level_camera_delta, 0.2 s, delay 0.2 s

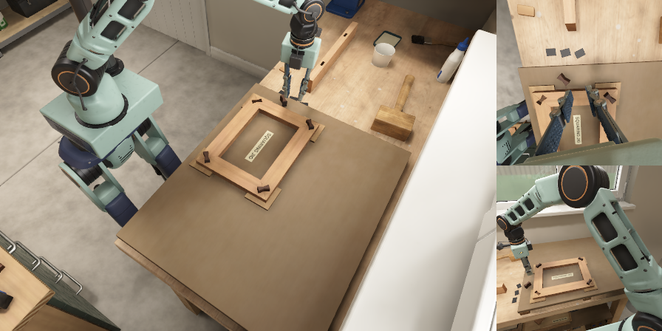R 139 735 762, 0 100 -1, 94 0 -35, 31. Base. Camera 864, 0 83 56, 100 0 0

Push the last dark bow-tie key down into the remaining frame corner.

R478517536500446500500 B500500500
